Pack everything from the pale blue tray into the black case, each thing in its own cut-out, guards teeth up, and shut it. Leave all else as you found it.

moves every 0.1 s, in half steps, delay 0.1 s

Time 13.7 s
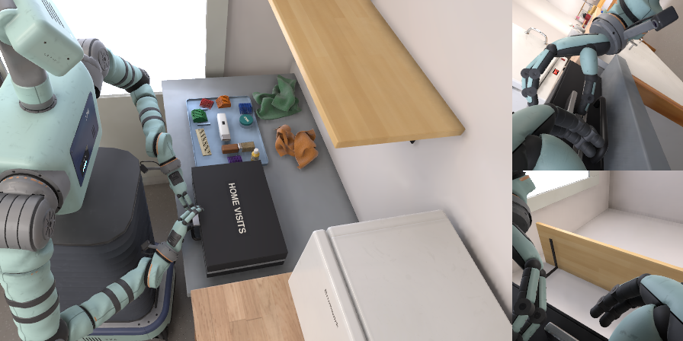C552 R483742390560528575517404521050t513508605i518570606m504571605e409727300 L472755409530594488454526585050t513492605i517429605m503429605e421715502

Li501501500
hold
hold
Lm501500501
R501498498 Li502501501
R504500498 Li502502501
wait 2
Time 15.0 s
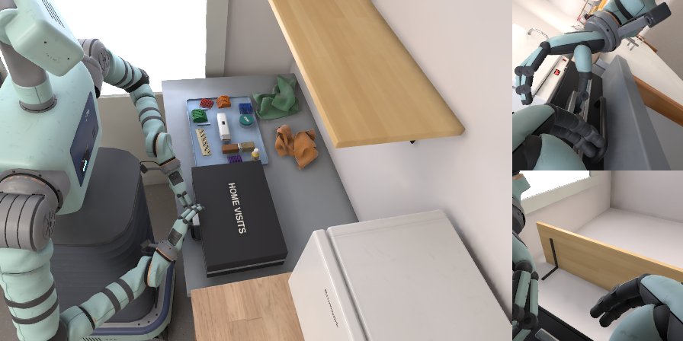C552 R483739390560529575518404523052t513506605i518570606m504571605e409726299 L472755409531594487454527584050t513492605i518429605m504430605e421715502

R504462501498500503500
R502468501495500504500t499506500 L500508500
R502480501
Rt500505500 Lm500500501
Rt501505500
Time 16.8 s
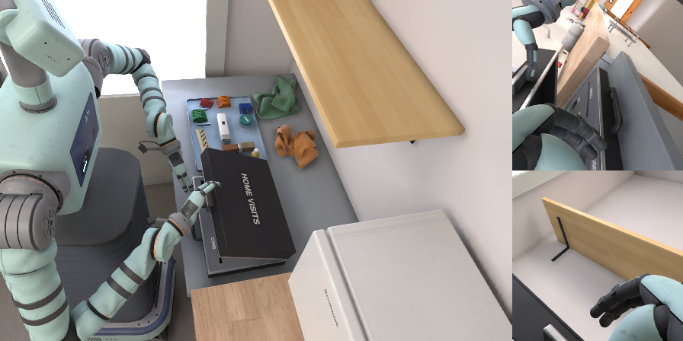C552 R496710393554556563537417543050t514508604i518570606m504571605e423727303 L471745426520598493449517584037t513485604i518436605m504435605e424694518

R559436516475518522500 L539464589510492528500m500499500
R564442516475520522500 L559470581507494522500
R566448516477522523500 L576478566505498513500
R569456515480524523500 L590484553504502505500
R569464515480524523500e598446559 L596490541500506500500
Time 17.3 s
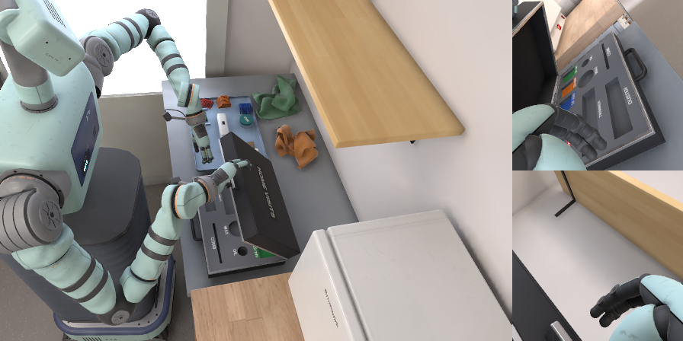C552 R512696397548577542559437549049t513509605i518570606m503571605e446724321 L484738447500600500443500582041t513487604i518434605m503434605e431672524

R571468517482524524500e602428535 L599494533
R576472515484524523500t499501500e592420531 L599496528500504500500
R584476515485522522500e581412526 L597496527500506500500
R582480514488518518500e566418528 L590496524501506498500
R574488512493512514500e547432527 L575500522
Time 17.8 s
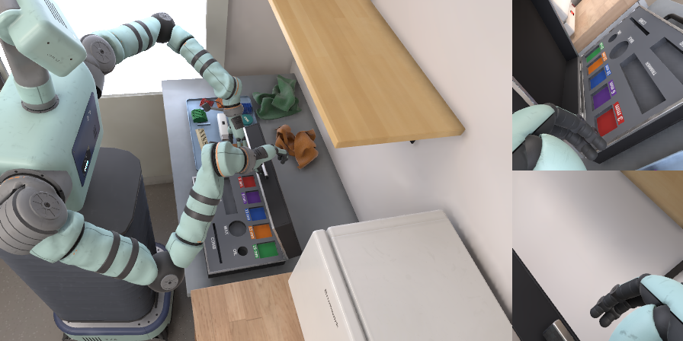C552 R536688403533593517583463542049t512509605i518570606m504571605e475699335 L515737458499600499448500585041t513487604i518434605m503434605e447674516

R564494512494510513500e539436517 L556506516501502498500
R559498509495510511500t500499500e532438517 L539510510
R556502506496508509500e522448525 L521510505
R555504508496506509500e522444525 L507502500
R549508509496506509500t501499500e520444523
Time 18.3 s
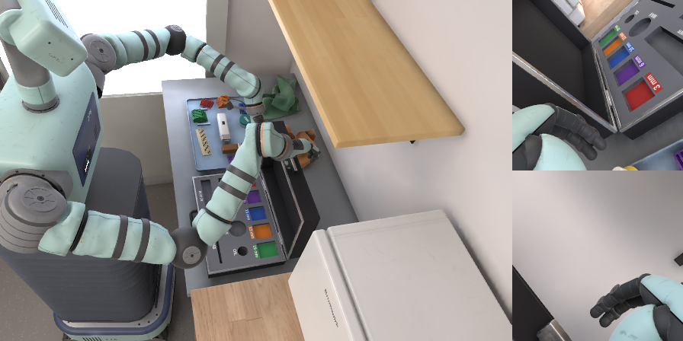C552 R553688406522597509590476535049t512509605i518570606m504571605e484683341 L527739462500600499449500586041t513487604i518434605m503434605e452678511

R543508505497506508500e514454526
R526494501498504503500
R502472497
R471458490502500497500 L497496498
R439456483503496492500
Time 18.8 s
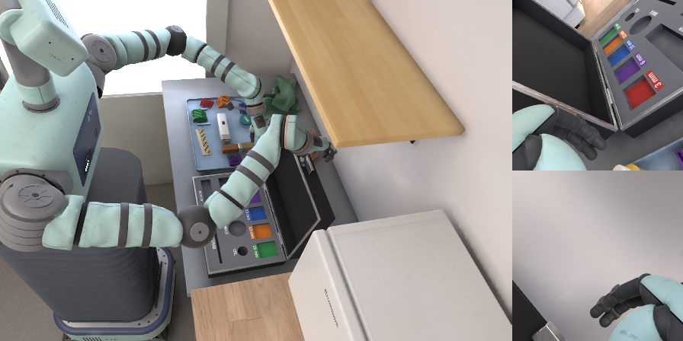C552 R561687408517598506593482532050t513508605i518570606m504571605e486675345 L527739462500600500449500586041t513487604i518434605m503434605e452678511

R411464474505492489500
R388476463506490487500
R386490447503484488500
R399504427501478491500e467554410
R420518405498472499500e461542394
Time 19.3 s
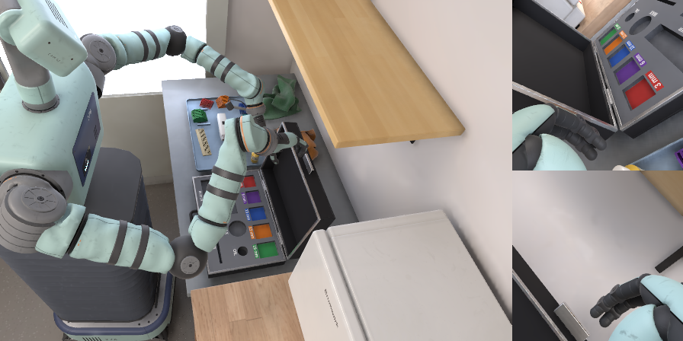C552 R537678400528595512587470539050t513508605i518570606m504571605e481688331 L527739462500600500449500586041t513487604i518434605m503434605e452678511

R438528388493462507500e452532385
R452532381491458510500e445524388
R458534380491460510500e436518394
R459536378492462509500e430514404
R459534378492462509500e427510415
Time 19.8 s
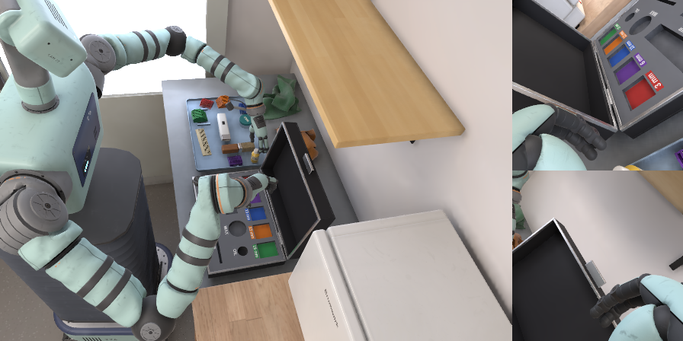C552 R521686370520597515570475567050t513508605i518570606m503571605e467697301 L527739462500600500449500586041t513487604i518434605m503434605e452678511

R459536378492462509500e429504426
R461536379490464508500e431498434
R464532386490466508500e439492447
R466530397492468509500e450486456
R472524416493474507500e462486467
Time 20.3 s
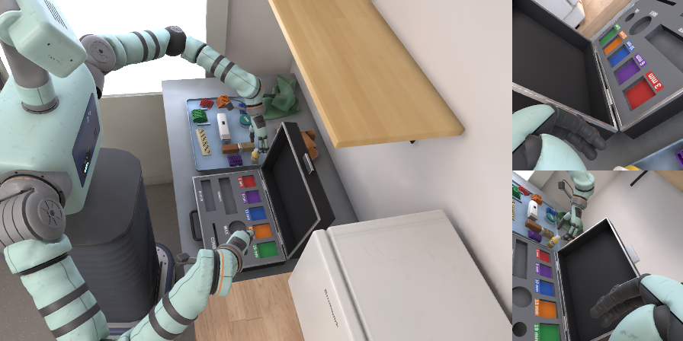C552 R509697335508599512542486590050t513508605i518570606m503571605e445698279 L527739462500600500449500586041t513487604i518434605m503434605e452678511

R480516443495482504500
R488508468498490503500
R495502487
R497500498
hold
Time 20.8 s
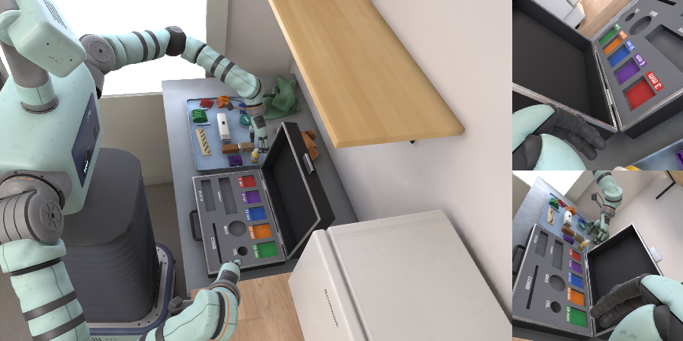C552 R506700324503599511532489594050t513508605i518570606m503571605e441696276 L527739462500600500449500586041t513487604i518434605m503434605e452678511

hold
hold
hold
R496496499
R494496501
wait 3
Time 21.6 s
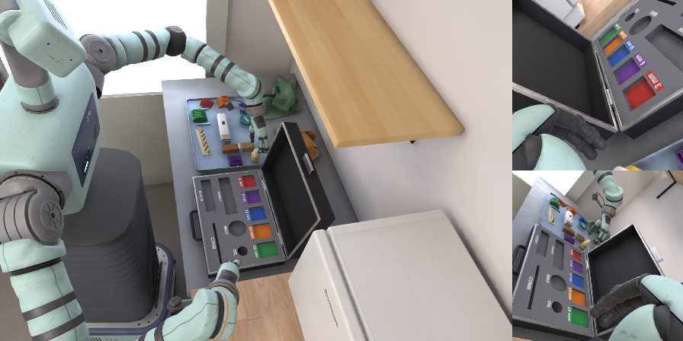C552 R505700324503599510532489594050t513508605i518570606m503571605e441696275 L527739462500600500449500586041t513487604i518434605m503434605e452678511

L497512501
L497528501
L498534499
L498536499
L498532499
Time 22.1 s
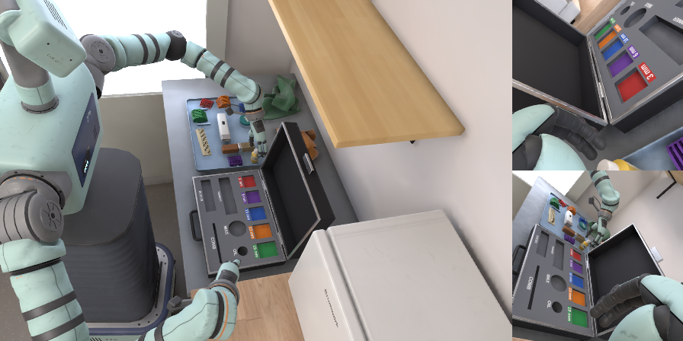C552 R505700324503599510532489594050t513508605i518570606m503571605e441696275 L527747461500600500449500586041t513487604i518434605m503434605e453683509

L497526501
L497514501
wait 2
Lt500497500i500502500m500502500
Lt500495500i500505500m500504500
Lm500504500
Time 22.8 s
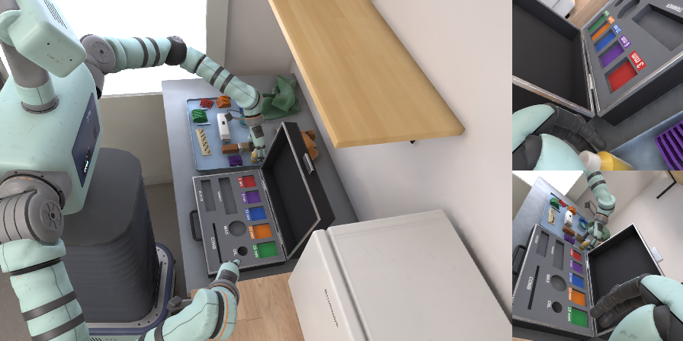C552 R505700324503599510532489594050t513508605i518570606m503571605e441696275 L527751461500600500449500586040t513487604i518434605m503434605e453685508

Lt500496500i500504500m500504500
Lt500496500i500504500m500504500
Li500504500m500504500
Lt500496500m500504500
Lt500496500i500504500m500504500
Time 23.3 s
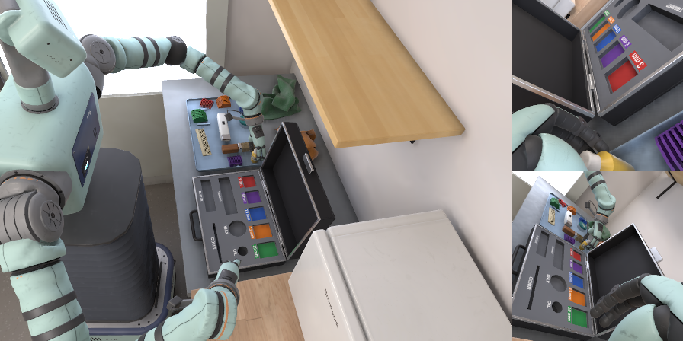C552 R505700324503599510532489594050t513508605i518570606m503571605e441696275 L527751461500600500449500586027t513481604i518441605m504440605e453685508

Lm500504500
Lt499500500i500499500m500499500
Lt500495499i499502500m500501500
Lt500489497i499505499m500502499
L497494501t501486497i499508498m500504499
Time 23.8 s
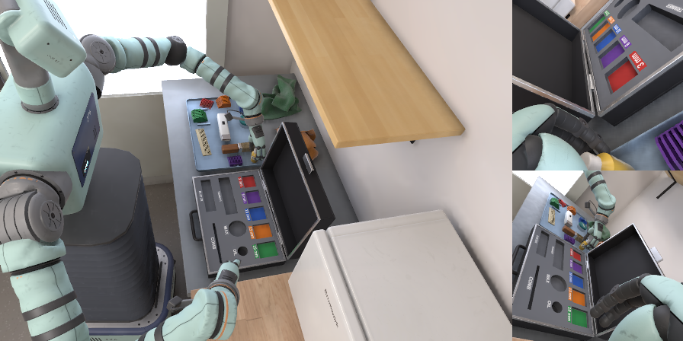C552 R505700324503599510532489594050t513508605i518570606m503571605e441696275 L527751461500600500449500586024t513479604i518443605m503442605e453685508

L497480501t501488497
L496462495t501487497i500509498m500506498
L487446477t501488497
L474440456
L460454434
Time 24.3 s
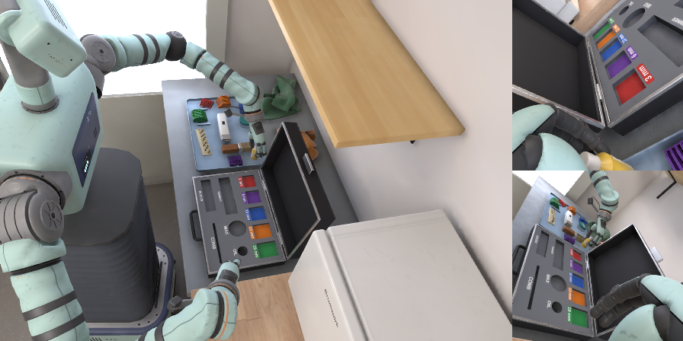C552 R505700324503599510532489594050t513508605i518570606m503571605e441696275 L525742458500600500449500586021t513477604i518444605m503443605e452679511

R498498499 L451476419
L450488410
L449494408
L451498409
L455498407
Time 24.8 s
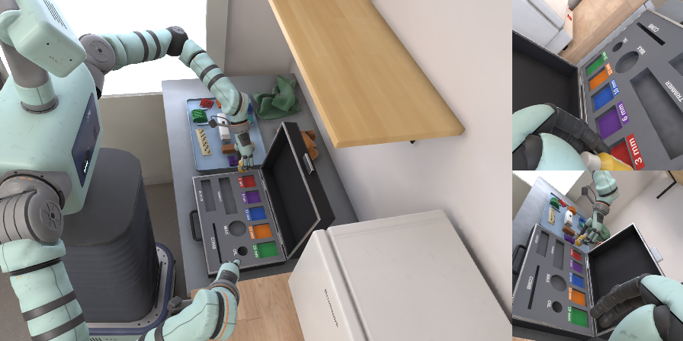C552 R505700324503599510532489594050t513508605i518570606m503571605e441696275 L513737435501600500449500586021t513478604i518444605m503443605e456679508

L461496404
L468496401
L479496399499498502500
L491498400
L507498401
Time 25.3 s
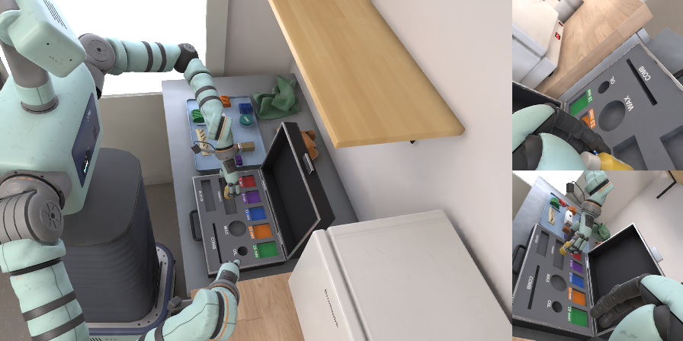C552 R505700324503599510532489594050t513508605i518570606m503571605e441696275 L505737407500600500448500586021t513478604i518444605m503443605e466686492

L518496401
L531496405
L540496409
L541498414499498497500
L537500424
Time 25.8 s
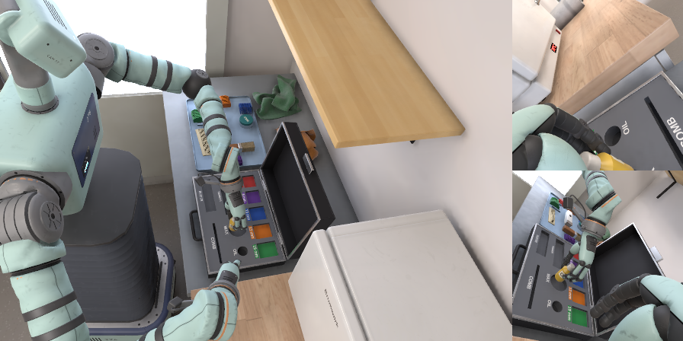C552 R505700324503599510532489594050t513508605i518570606m503571605e441696275 L513738380499600500448499586021t513478604i518444605m503443605e476688466

L527502446
L517506468
L509508487
L501508498
L498506503
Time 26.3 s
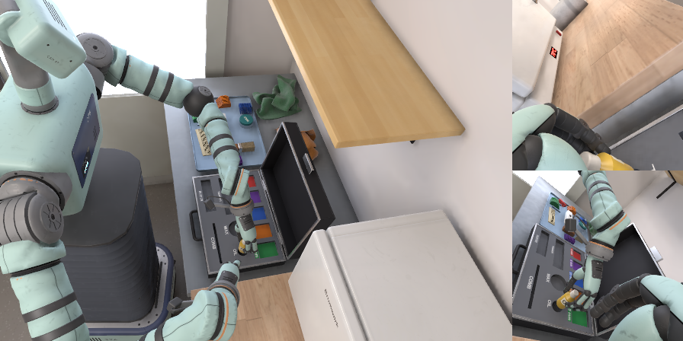C552 R505700324503599510532489594050t513508605i518570606m503571605e441696275 L518740368500600500448500585021t513478604i518444605m503443605e477689456

L498504503
hold
L497498501
hold
hold
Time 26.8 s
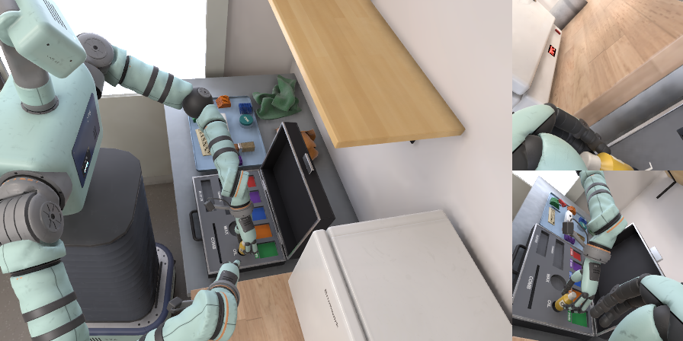C552 R505700324503599510532489594050t513508605i518570606m503571605e441696275 L518741368500600500447500585021t513478604i518444605m503443605e477689455

hold
hold
L498496503
hold
L498496503
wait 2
L498500503497500501500
L495504504
L495506504497500501500
L498504503
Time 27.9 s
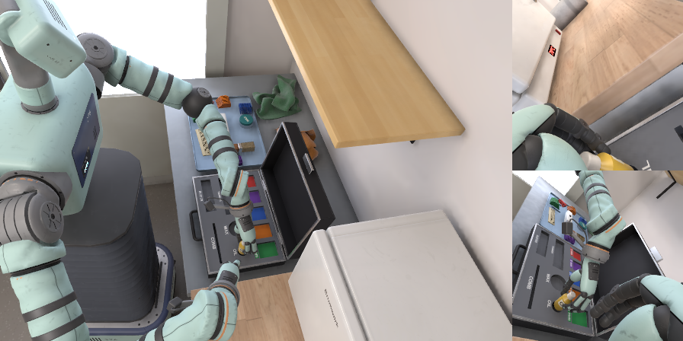C552 R505700324503599510532489594050t513508605i518570606m503571605e441696275 L518743369500600498448501585021t513478604i518444605m503443605e476690456

L499506502
L497508501
L496504502
hold
hold
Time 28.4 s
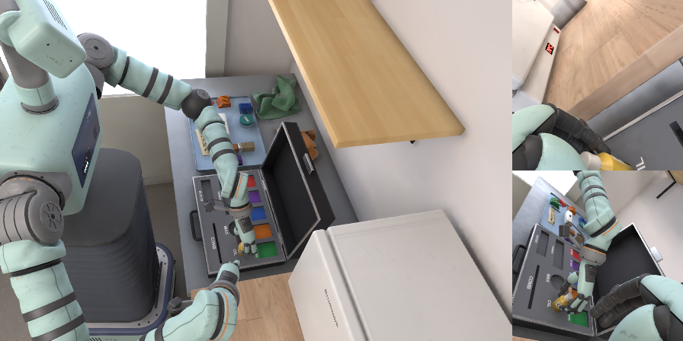C552 R505700324503599510532489594050t513508605i518570606m503571605e441696275 L518745369500600498448501585021t513478604i518444605m503443605e476692456

L499496502
L499498502
L497504501
L497512501
L499514502501500498500
L498510503
L496504502
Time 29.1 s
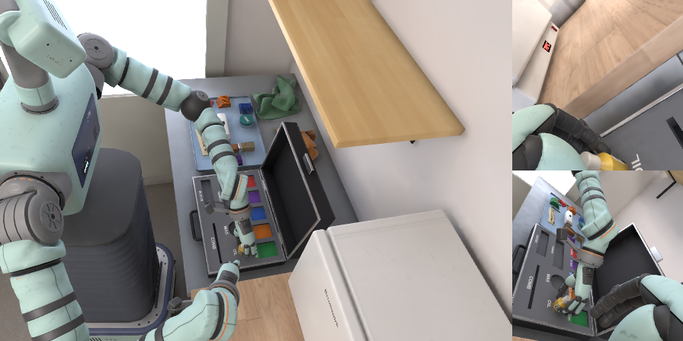C552 R505700324503599510532489594050t513508605i518570606m503571605e441696275 L518747369500600499448501585021t513478604i518444605m503443605e475693455

hold
hold
Lt501491498i500506498m500504499
Lt500497499i500502499m500501499
Lt500501500i500499500m500499500
Lt500501500i500499500m500498500
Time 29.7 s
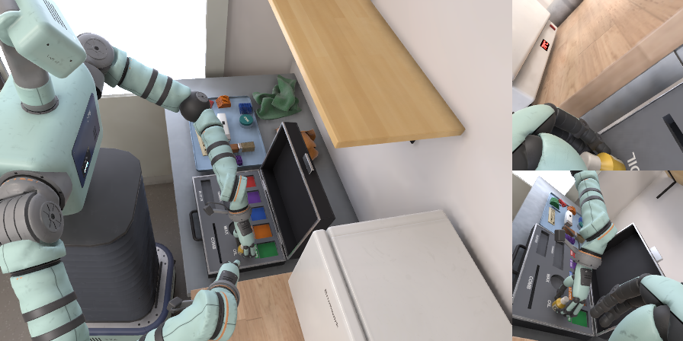C552 R505700324503599510532489594050t513508605i518570606m503571605e441696275 L518748369500600499448501585023t513479604i518444605m503443605e475693455

Lt500501500i500498500m500498500
Lt500502500i500497500m500497500
Lt500506500i500494500m500495500
Lt500511500i500489500m500490500
hold
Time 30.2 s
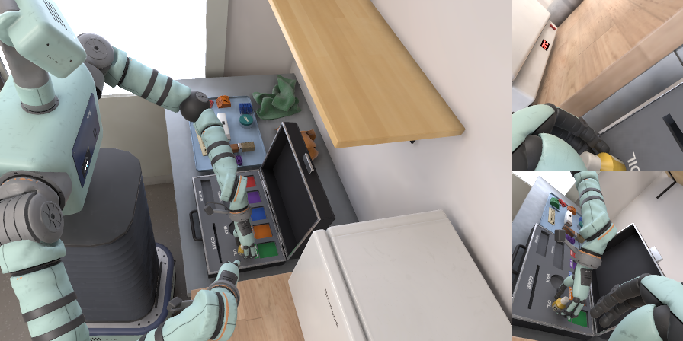C552 R505700324503599510532489594050t513508605i518570606m503571605e441696275 L518748369500600499448501585032t513483604i518439605m503438605e475693455

hold
hold
hold
L499494502
L499478502
